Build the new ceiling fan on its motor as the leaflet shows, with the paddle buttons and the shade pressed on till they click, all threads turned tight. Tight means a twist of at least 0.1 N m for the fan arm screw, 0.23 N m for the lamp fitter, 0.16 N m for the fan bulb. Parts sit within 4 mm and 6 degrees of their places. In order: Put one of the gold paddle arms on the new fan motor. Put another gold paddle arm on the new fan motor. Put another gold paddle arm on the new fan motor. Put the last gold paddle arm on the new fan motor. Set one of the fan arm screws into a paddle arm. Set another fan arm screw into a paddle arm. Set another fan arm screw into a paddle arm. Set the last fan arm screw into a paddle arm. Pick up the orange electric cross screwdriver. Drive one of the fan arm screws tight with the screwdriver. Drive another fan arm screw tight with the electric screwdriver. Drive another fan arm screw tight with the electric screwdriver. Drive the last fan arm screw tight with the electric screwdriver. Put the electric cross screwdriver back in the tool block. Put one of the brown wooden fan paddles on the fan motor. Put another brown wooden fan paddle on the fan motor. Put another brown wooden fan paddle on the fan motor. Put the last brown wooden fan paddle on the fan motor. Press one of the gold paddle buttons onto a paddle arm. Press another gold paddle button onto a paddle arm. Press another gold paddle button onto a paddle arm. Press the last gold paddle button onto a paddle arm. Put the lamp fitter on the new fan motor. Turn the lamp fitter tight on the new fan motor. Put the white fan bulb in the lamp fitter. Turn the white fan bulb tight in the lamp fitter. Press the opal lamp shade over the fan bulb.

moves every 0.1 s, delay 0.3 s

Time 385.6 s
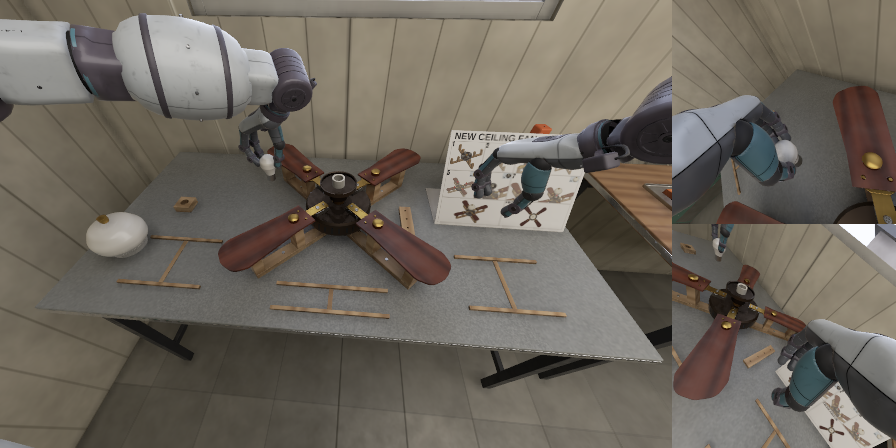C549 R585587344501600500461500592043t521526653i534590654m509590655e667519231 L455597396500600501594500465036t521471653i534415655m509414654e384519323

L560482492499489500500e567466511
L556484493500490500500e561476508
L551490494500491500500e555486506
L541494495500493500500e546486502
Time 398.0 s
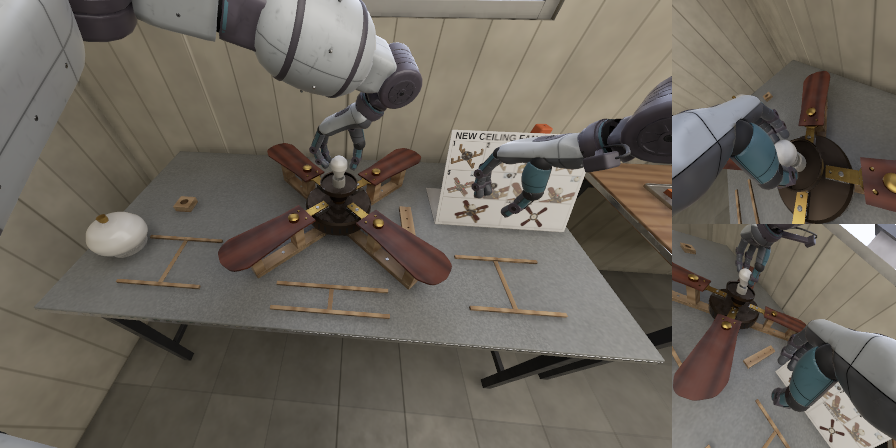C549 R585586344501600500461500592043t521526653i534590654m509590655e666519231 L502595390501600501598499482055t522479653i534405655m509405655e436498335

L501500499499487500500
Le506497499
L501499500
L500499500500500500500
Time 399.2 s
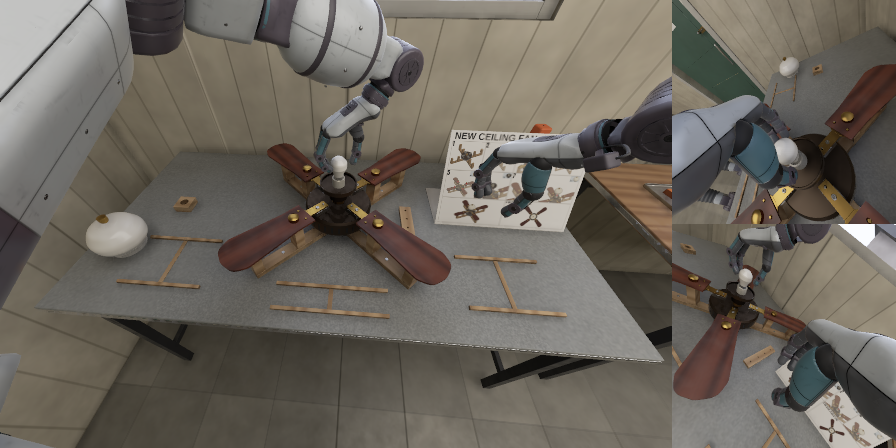C549 R585586344500600500461500592043t521526653i534590654m509590655e666519231 L503595390500600500593500536051t522478653i534406655m509407655e446501336

Lt501482495i499509497m500509496
Lt502472491i498515496m499514494
L501500500500501500500t502475492
L501500500500509500500t503473492i498518496m500517495
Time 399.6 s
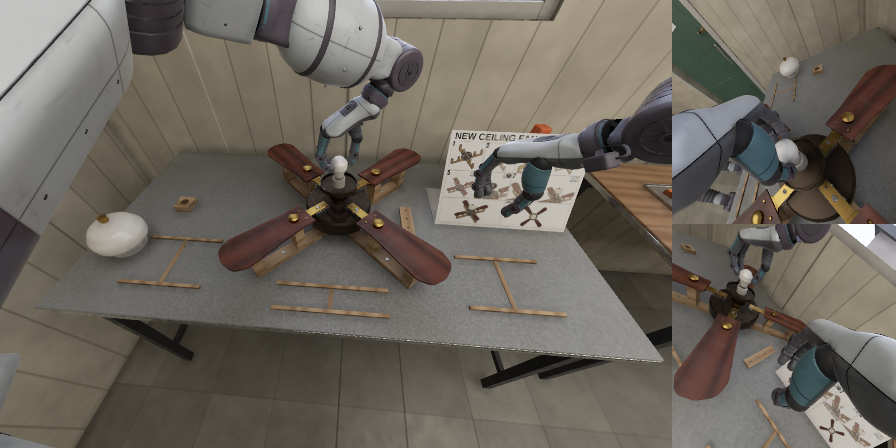C549 R585586344500600501461500592043t521526653i534590654m509590655e667519231 L503595390500600500593500536040t522471653i534410655m509411655e446501336

L501500500500519500500
L501500500500529500500
L501501500500537500500e485484494
L500501500500545500500
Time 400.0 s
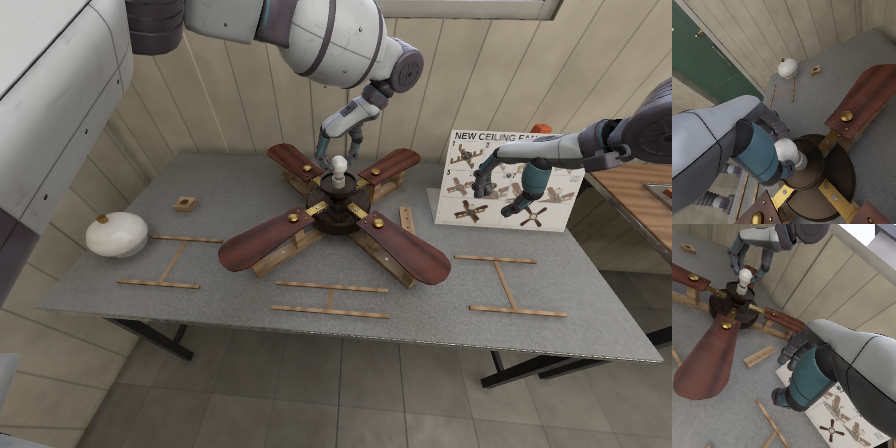C549 R585586344500600500461500592043t521526653i534590654m509590655e667519230 L503595390500600500595500531036t522467652i533411654m508412654e446501336

L500501500500551499500e468479490
L500501499500553499500e455492492
L499502500501554499500
L499502500501554499500
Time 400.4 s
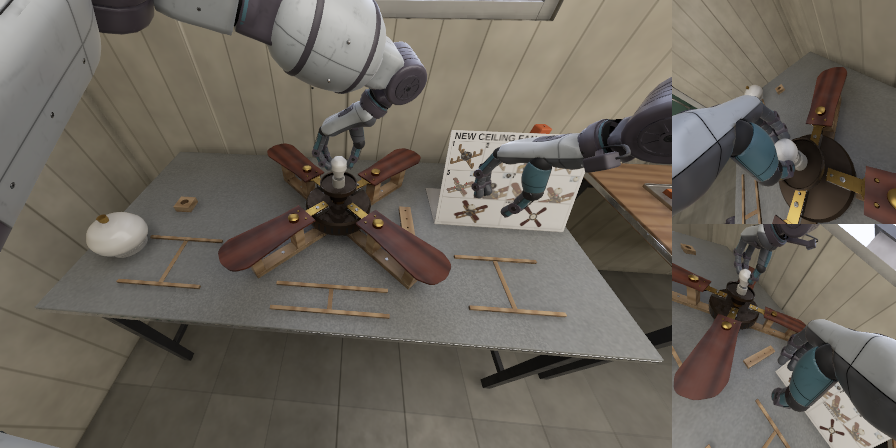C549 R585586344500600501461500592043t521526653i534590654m509590655e666519231 L503595390499600499598501479036t521468652i534412654m509412654e439495334

L499502500500554499500e443502486
L499502500500554499500i498515497m499515495
L499502500500553498500e445509483
L498502501500547498500
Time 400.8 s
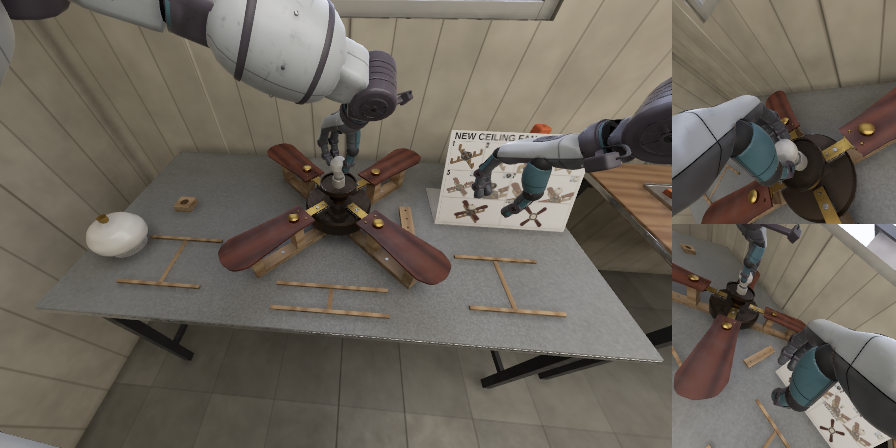C549 R585586344500600501461500592043t521526653i534590654m509590655e667519231 L503595390499600500553500415036t521468652i533413654m509413654e419493330

L498502501500541498500t503473492i499515496e464510487
L499502501499537499500
L499502501499532499500t503474492m500514495
L499502501499528499500e487508496
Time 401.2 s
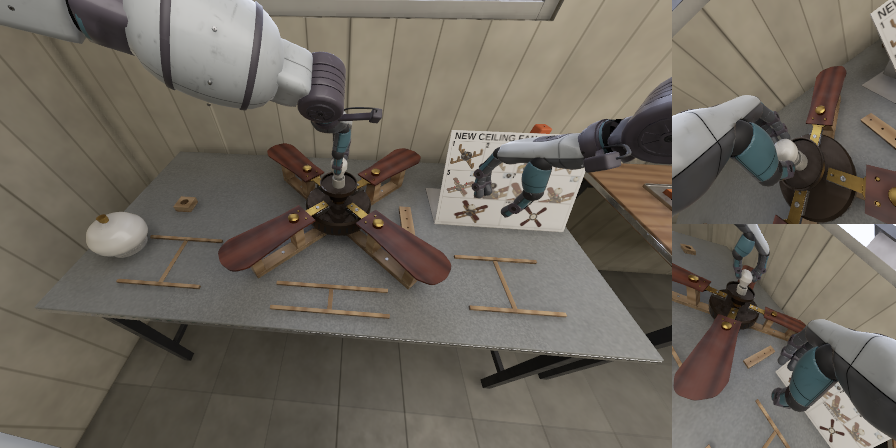C549 R585586344500600501461500592043t521526653i534590654m509590655e667519231 L502595389499600500480500402036t522468652i533412655m508413654e398495323

L499502501499526499500
L500502501499526499500e485530502
L500502501499527499500e481547504
L500502501499527499500e485555506
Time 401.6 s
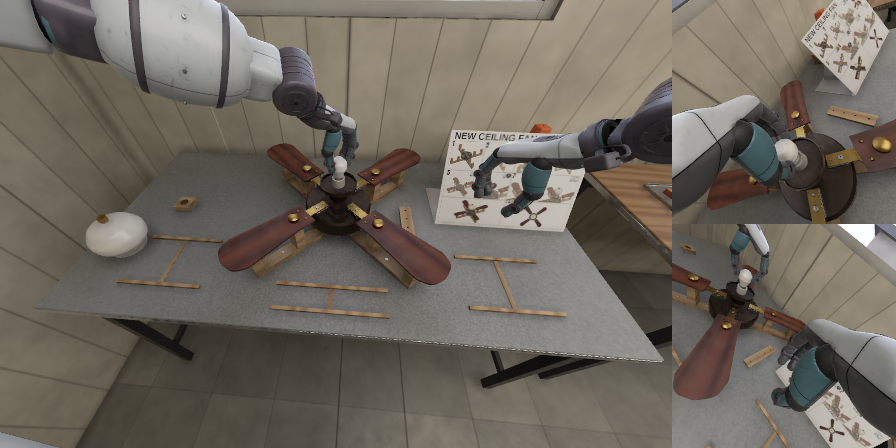C549 R585586344500600501461500592043t521526653i534590654m509590655e667519230 L502595389499600501436500423036t522469652i534413654m509413654e390498320

Re500499500 L500502501499527499500e492554507
L500502500498528499500e500549508
L500502500498532499500
L500502501499535500500
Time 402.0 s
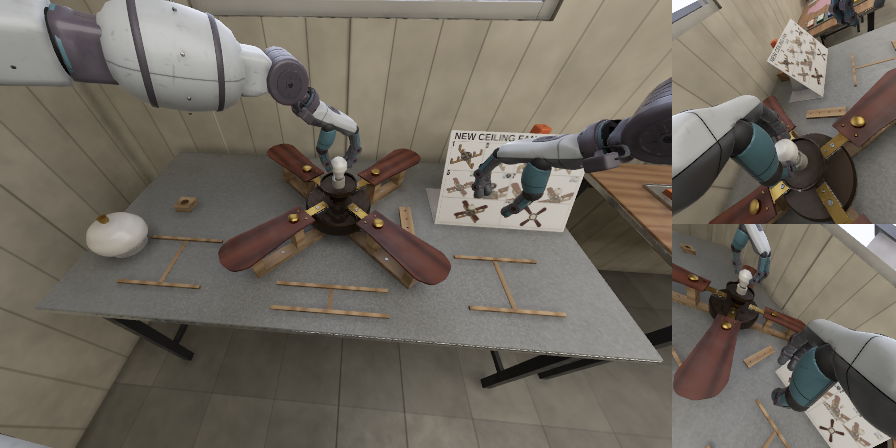C549 R585587344500600501461500592043t521526653i534590654m509590655e667519231 L502595390499600501411500454036t522469652i534413654m509413654e384515322

L501502501499538500500
L501502501499544500500e537518520
L501501501499549500500
L502501501499552501500e556507523
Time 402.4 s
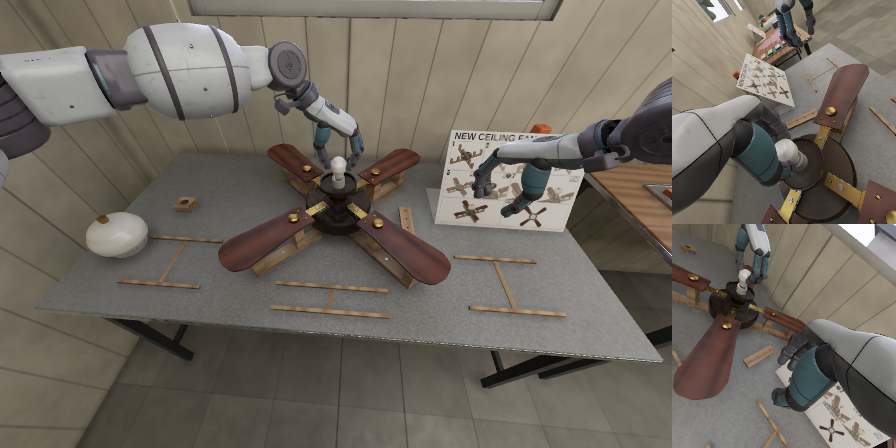C549 R585587344500600501461500592043t521526653i534590654m509590655e666519231 L501595390500600501400500499036t522469652i534413654m509413654e386531326

L502501501499553502500e562498522
L502501501499554502500e564492519
L502501501499554502500t501473492e562491515
L502501501500554502500e556489511
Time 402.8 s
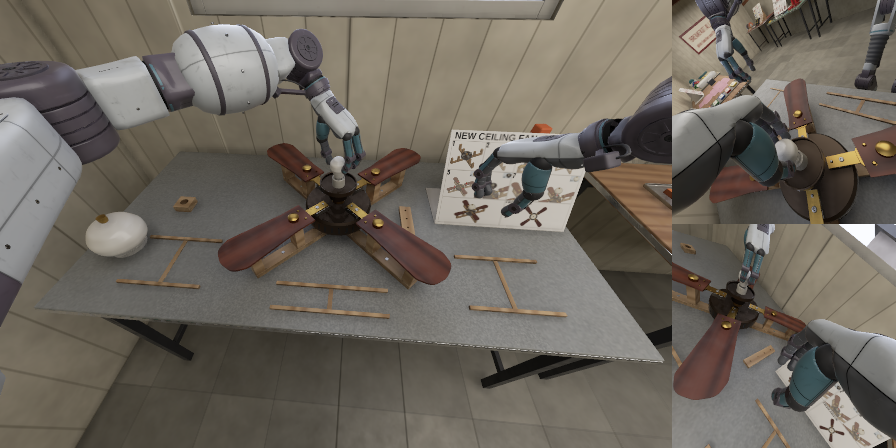C549 R585586344501600500461500592043t521526653i534590654m509590655e666519231 L501596390501600501423500564036t523469652i534412654m509413654e404537334

L503501501500553502500e551472506
L503501501501548503500e542467503
L502501501501541503500e532468500
L501500501500532502500e519477498
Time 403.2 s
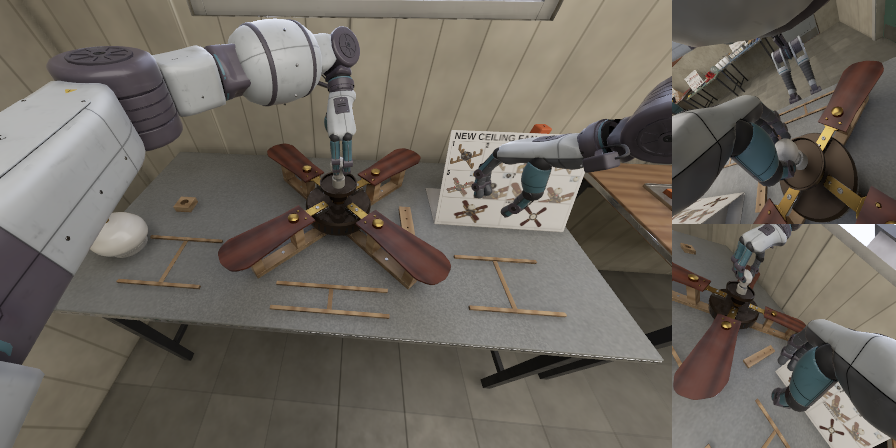C549 R585586344501600500461500592043t521526653i534590654m509590655e666519231 L502596391502600500492500600036t523469652i534412654m509413654e427534340

L501500501500523502500
L501500501501512501500
L501500501501504501500
hold
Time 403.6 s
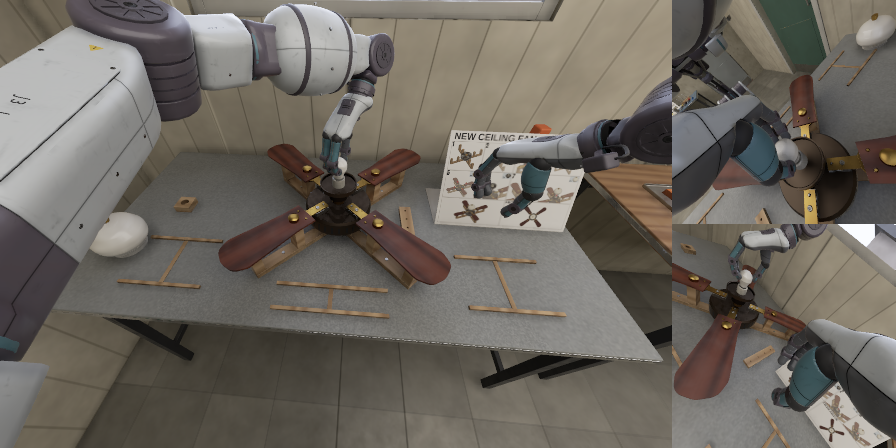C549 R585586344500600500461500592043t521526653i534590654m509590655e666519231 L502596391501600499551500586036t523468652i534412654m509413654e439522341

hold
Lt500480495i498512498m500511497
L501500501t500493499i499504499m500504499
Lt500501500i500500499m500500499
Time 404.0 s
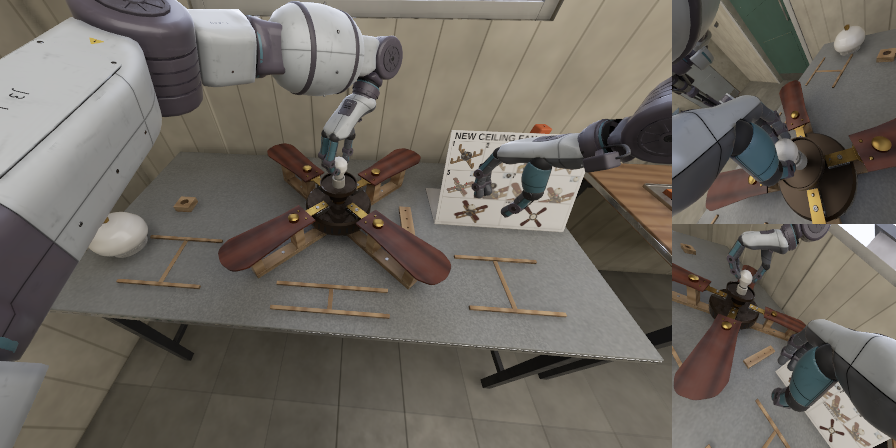C549 R585586344500600501461500592043t521526653i534590654m509590655e667519231 L502596391500600500560500580036t523468652i534412654m509413654e440521341

Li500499500m500499500
Lt500501500
Lt500501500i500500501
Lt500503500i500498500m500498500
Lt499508500i500494499m500494499
Lt499508500i499493499m500493499
Li499496500m500496500
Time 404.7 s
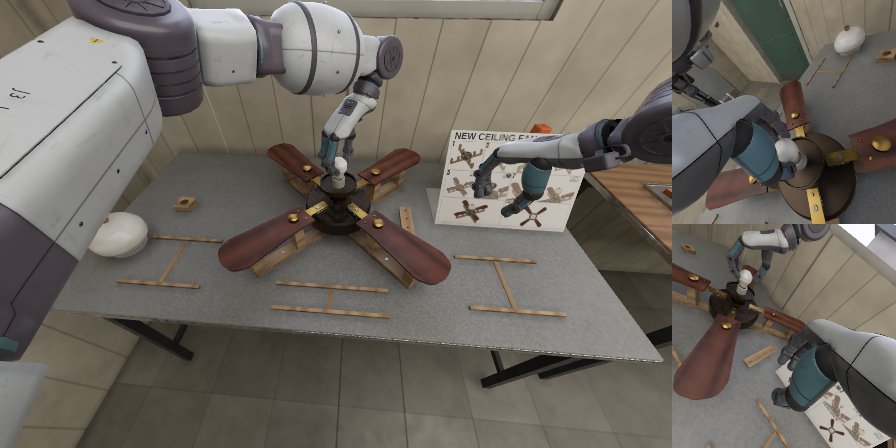C549 R585586344500600500461500592043t521526653i534590654m509590655e666519231 L502596391500600500560500580041t523470653i534409655m509410655e440521341

Li500501501m500500501
Lt500501501
Li500502500m500501500
hold
hold
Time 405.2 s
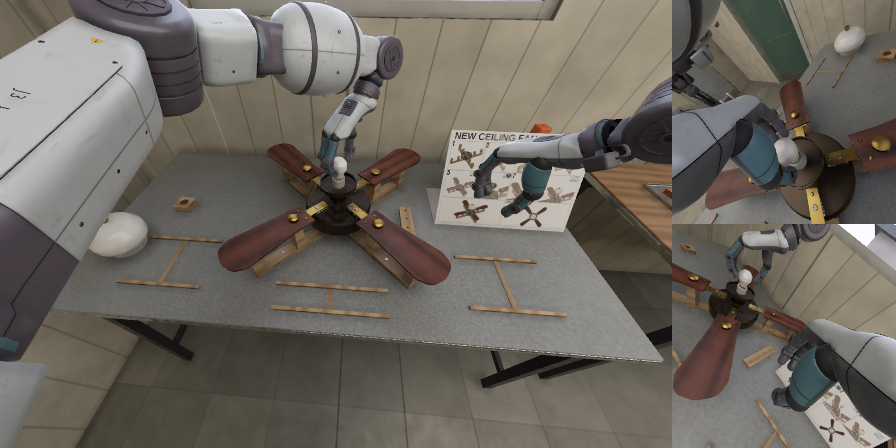C549 R585586344500600500461500592043t521526653i534590654m509590655e666519231 L502596391500600500560500580055t522478653i534403655m509404654e441521341

L500499500
L500499500500498500500
L500499500500490500500e499500500
L499500501500480500500
L499500501500471500500
L499502500500463499500e482507500
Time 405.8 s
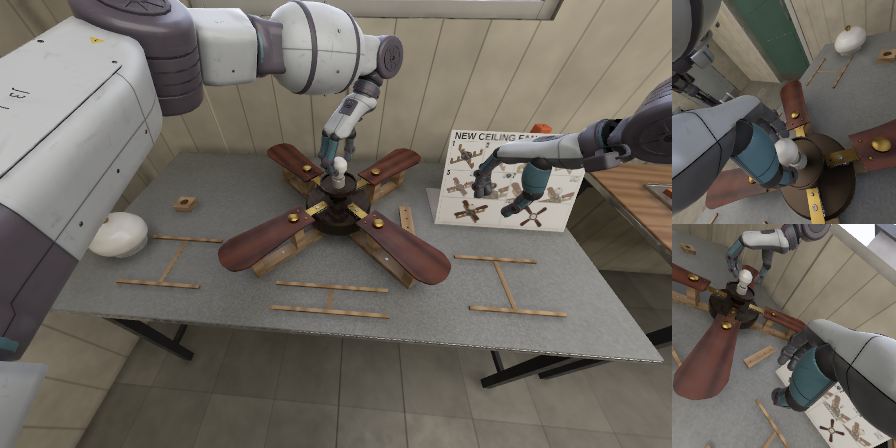C549 R585586344500600500461500592043t521526653i534590654m509590655e666519231 L502595391500600500559500581054t522479654i534405655m509405654e440521341

L498501500500455499500
L497500500500449499500e460503496
L497500499499447499500
L498499499499446498500e445498489
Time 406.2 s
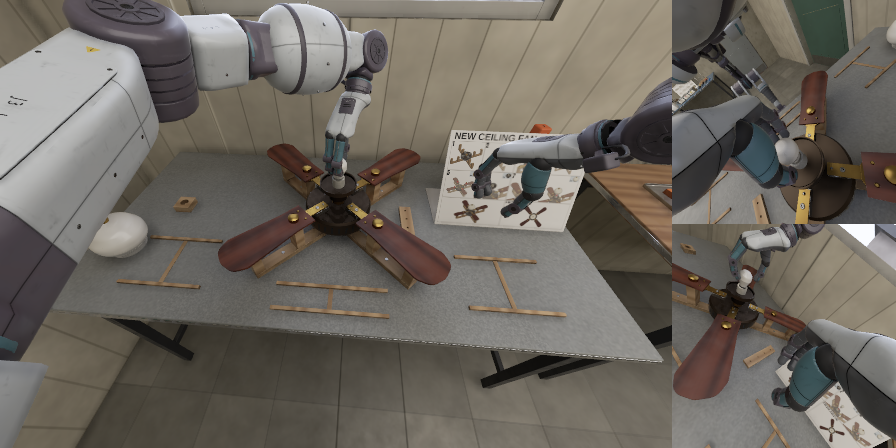C549 R585587344500600500461500592043t521526653i534590654m509590655e666519230 L502596391499600501523500597054t522479654i534405655m509405654e436523341

L498500499500446498500
L498500499500446498500e440490480
L499500498500446498500
Re500499500 L499499498501447498500e450478475
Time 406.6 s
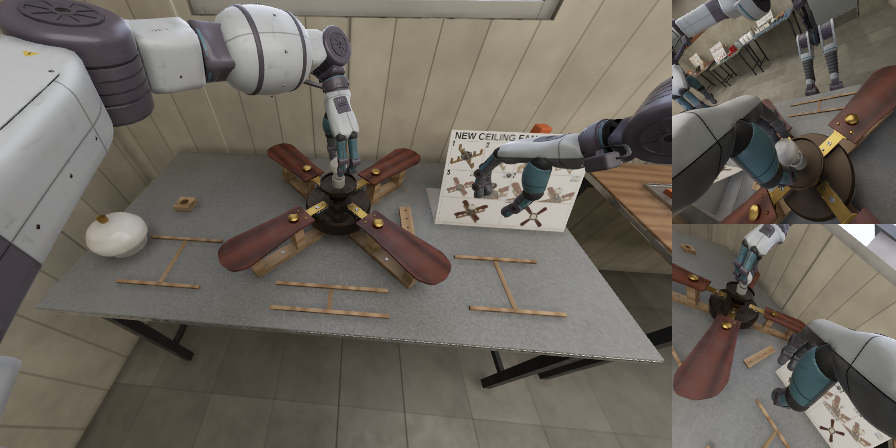C549 R585586344500600501461500592043t521526653i534590654m509590655e667519230 L502596391498600500448499586054t522479654i534405655m509405654e418523338

L499500498501452498500
L500499498501458498500e475465479
L500500498501463498500
L501500499502468498500e500455485
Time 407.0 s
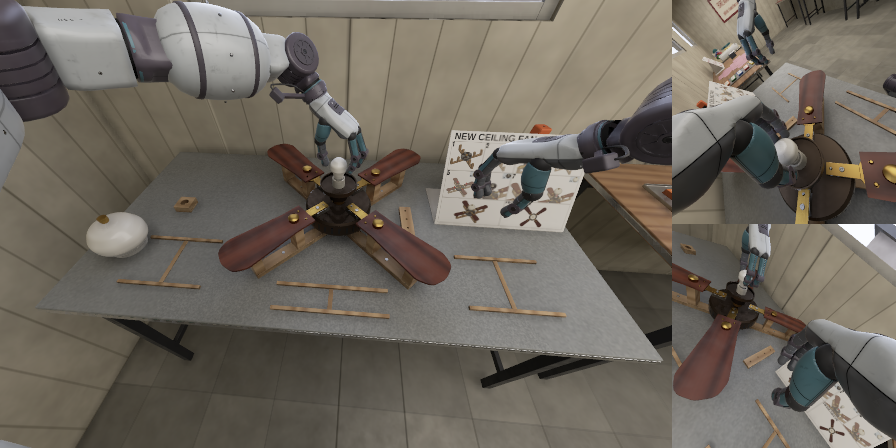C549 R585587344500600500461500592043t521526653i534590654m509590655e667519231 L501596390497600499403498523054t522479654i534405655m509405654e397517329

L501501499501472499500
L501499499501474500500e530440488
L500499499501475500500e542435487
L499499499501479501500e533453489
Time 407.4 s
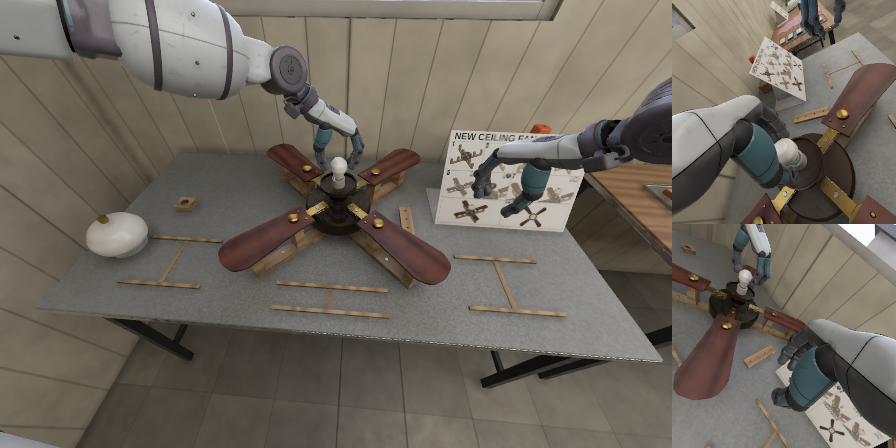C549 R585587344500600500461500592043t521526653i534590654m509590655e667518231 L501596390500600499406499467054t522479654i534405655m509405654e391500322

L499500499501483501500e517478494
L499501499501484501500e509490497
L499500501501484500500e507494499
L500500500501485500500e501500501
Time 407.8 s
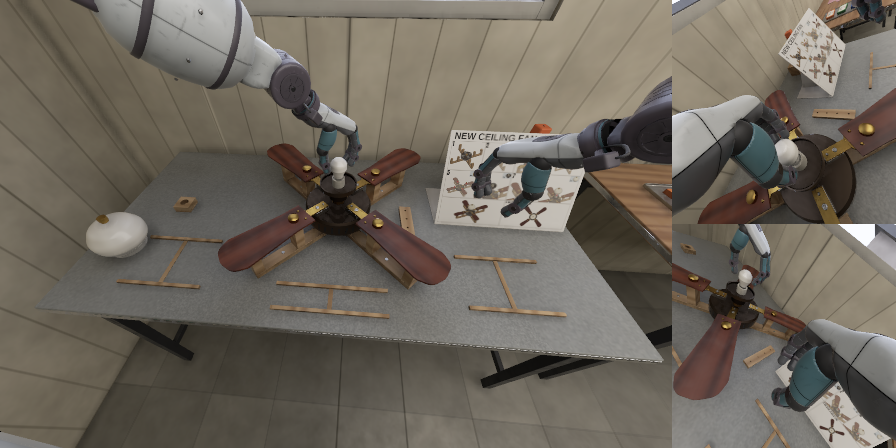C549 R585586344500600500461500592043t521526653i534590654m509590655e666518231 L501596390500600499423500436054t522479654i534405655m509405654e404478318

L501500499500485500500e495508503
L501501499500482501500e491516506
L501500500500471501500e490526511
L501499500501461500500
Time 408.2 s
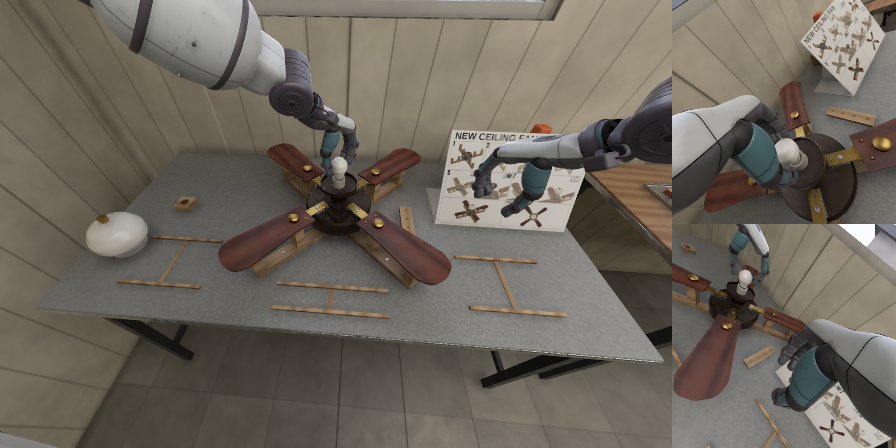C549 R585586344500600500461500592043t521526653i534590654m509590655e667518231 L501596390500600500440500420054t522479654i534405655m509405654e406476317

L501501500501453500500
L504500500501449501500e547495514
L505500499500448501500e544510519
L505499499500448502500e530538526
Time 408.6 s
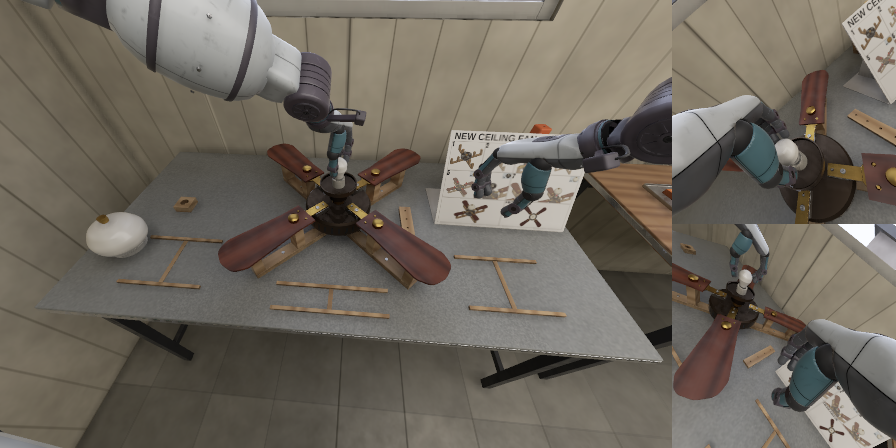C549 R585586344501600500461500592043t521526653i534590654m509590655e667518231 L502596389500600499478499403054t522479654i534405655m509405654e404484321

L501502500499448502500e530543526
L499504500498447501500
L502501500499446501500e549513513
L504500499499446502500e548509509
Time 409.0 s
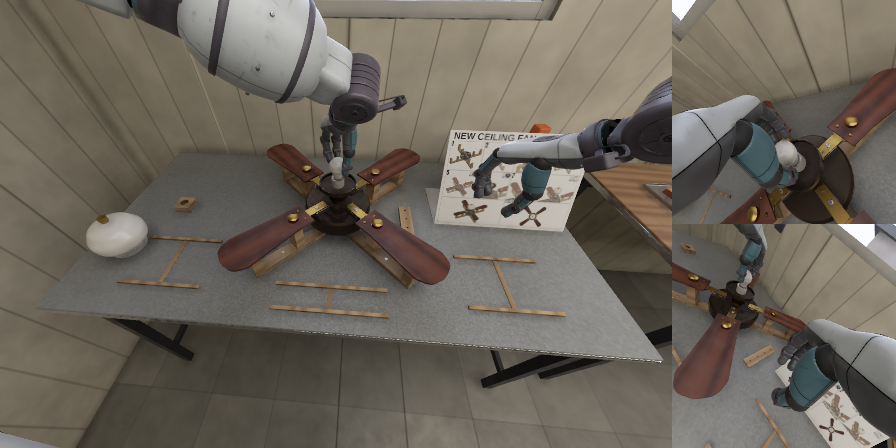C548 R585586344500600501461500592043t521526653i534590654m509590655e666518231 L502595390501600501551500414054t522479654i534405655m509405654e417490329

L504499499499450502500e540513508
L502500500498456501500e529516507
L500502501498465500500
L500501501499474500500e516503501
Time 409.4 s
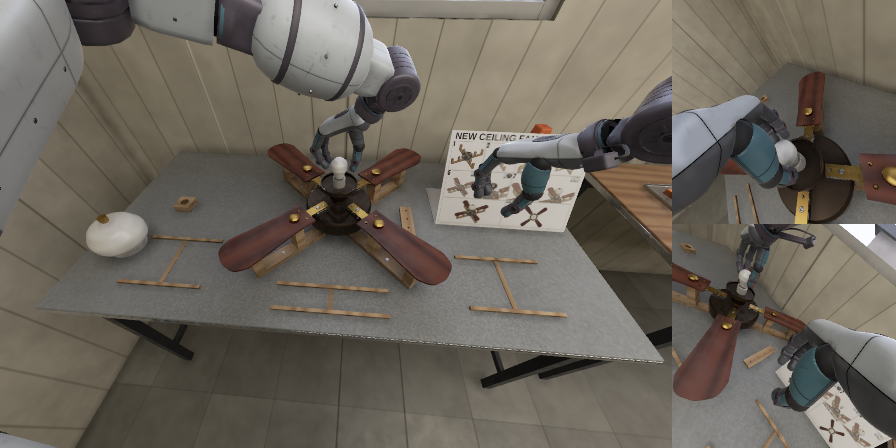C549 R585586344501600500461500592043t521526653i534590654m509590655e666518231 L503596390501600501597499477054t522479654i534405655m509405654e435499335

L500501499499484500500e516494499
L502498499499493500500
hold
hold
